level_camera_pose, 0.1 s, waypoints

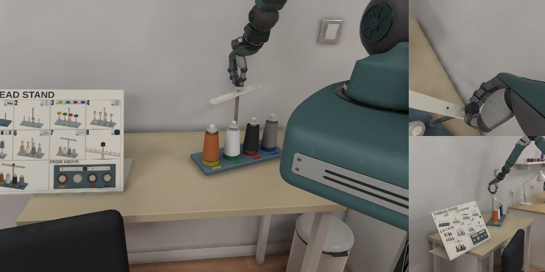R 122 256 943, 10 99 4, -40 0 92, 20, tips 16 28 124, 23 63 125, 6 64 125. Base. Camera 1309, 1 44 90, 100 -3 0
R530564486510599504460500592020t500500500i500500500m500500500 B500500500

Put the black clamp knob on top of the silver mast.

R530565486509599504461500592006t501508499i499497499m500496499
